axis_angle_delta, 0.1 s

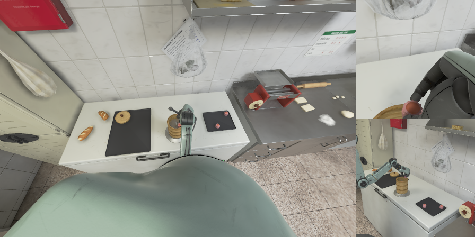R 558 245 229, 7 46 -88, 99 -14 0, 12, tips 19 33 149, 21 76 150, 8 52 82, -13 49 72. Base. Head 26 56. Camera 94 31 927, 50 25 -83, 44 -90 0

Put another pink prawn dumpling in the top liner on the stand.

position: -2.8 3.2 -0.4; rotation: 0.40 0.20 0.90 1.1; gripper: 0.0; thumb: 0.1 0.5 -0.1; index: 0.1 -0.4 0.0; middle: 0.0 0.0 0.0; ring: 0.0 0.0 0.0
base: 0.0 0.0 0.0
